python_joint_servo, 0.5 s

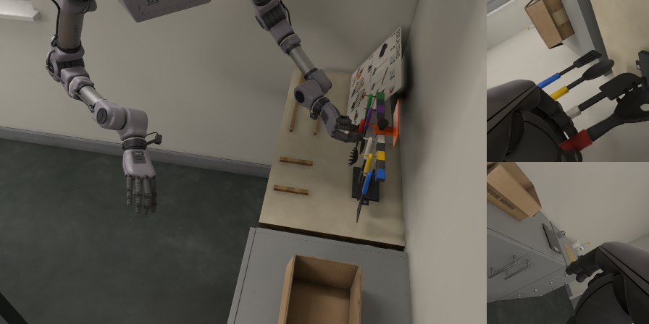R joints -30 15 125 155 42 -162, 368 -283 223, 34 -40 -85, 94 4 35, 96, tips 15 -12 123, 26 105 124, 5 106 125, -16 106 122, -40 102 103. L joints -18 28 79 -148 -18 93, 452 421 196, 71 68 -17, -69 73 3, 11, tips 15 -34 124, 22 -61 125, 5 -60 125, -12 -43 55, -28 -40 51. Torso joints 685. Base. Camera 1154 -419 1148, -60 35 -72, 51 86 -1
right.servo_j([-0.522, 0.264, 2.183, 2.705, 0.735, -2.825])
right.gripper.move(0.096)
right.move_thumb(0.015, -0.012, 0.123)
right.move_index(0.026, 0.105, 0.124)
right.move_middle(0.005, 0.106, 0.125)
right.move_ring(-0.016, 0.106, 0.122)
right.move_little(-0.040, 0.102, 0.103)
left.servo_j([-0.310, 0.496, 1.382, -2.587, -0.322, 1.628])
left.gripper.move(0.011)
left.move_thumb(0.015, -0.034, 0.124)
left.move_index(0.022, -0.061, 0.125)
left.move_middle(0.005, -0.060, 0.125)
left.move_ring(-0.012, -0.043, 0.055)
left.move_little(-0.028, -0.040, 0.051)
torso.move(0.685)
base.move(0.000, 0.000, 0.000)

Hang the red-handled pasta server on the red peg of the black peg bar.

left.servo_j([-0.259, 0.519, 1.331, -2.657, -0.312, 1.720])
left.gripper.move(0.000)
left.move_thumb(0.020, -0.071, 0.105)
left.move_index(0.020, -0.041, 0.116)
left.move_middle(0.005, -0.040, 0.114)
left.move_ring(-0.012, -0.044, 0.055)
left.move_little(-0.027, -0.040, 0.051)
